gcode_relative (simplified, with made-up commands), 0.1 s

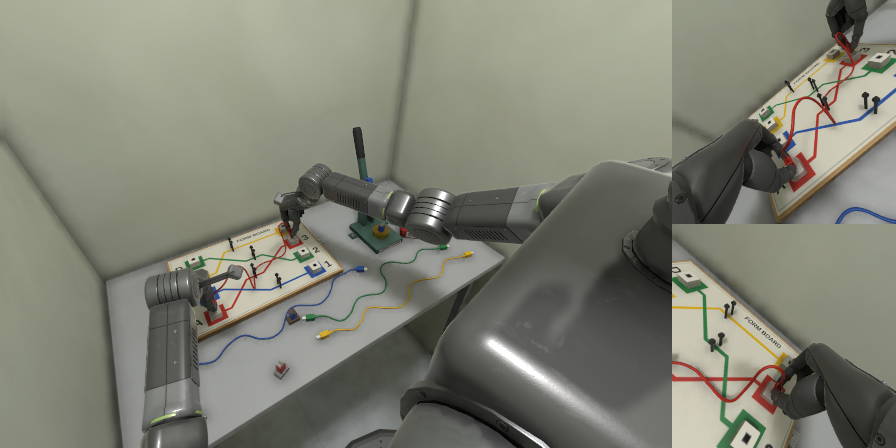R 662 -167 62, -8 9 -99, 100 -1 -8, 2, tips 18 34 124, 17 57 126, 7 45 63, -10 43 56, -22 42 51. L 573 133 61, 1 -9 -100, -95 32 -4, 1, tips 17 -36 124, 16 -59 125, 7 -45 62, -11 -43 56, -22 -42 51. Base. Camera 45 233 674, 56 -53 -63, -68 -73 1

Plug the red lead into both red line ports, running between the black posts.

T1 G91 G1 X-0.4 Y-0.1 Z0.3 A-0.3 B-0.3 C-2.9 S0.0
T2 G91 G1 X-0.9 Y0.2 Z-0.3 A0.2 B-0.4 C2.9 S0.5
